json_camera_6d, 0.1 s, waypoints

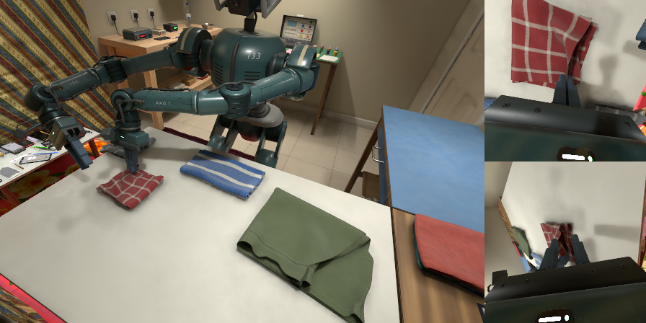R -449 5 654, 51 86 11, -70 33 63, 27. L -346 19 717, -12 91 39, -90 -26 34, 2. Base. Camera 1275, 7 -78 -62
{"right": {"position": [-0.449, 0.005, 0.654], "rotation": [-0.502, 0.397, -0.768, -0.701, 0.334, 0.630], "gripper": 0.027}, "left": {"position": [-0.346, 0.019, 0.717], "rotation": [-0.416, 0.314, -0.853, -0.902, -0.262, 0.343], "gripper": 0.002}, "base": [0.000, 0.000, 0.000]}

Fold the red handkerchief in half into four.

{"right": {"position": [-0.449, 0.005, 0.654], "rotation": [-0.504, 0.396, -0.768, -0.701, 0.331, 0.631], "gripper": 0.027}, "left": {"position": [-0.346, 0.015, 0.722], "rotation": [-0.425, 0.306, -0.852, -0.896, -0.276, 0.348], "gripper": 0.003}, "base": [0.000, 0.000, -0.001]}
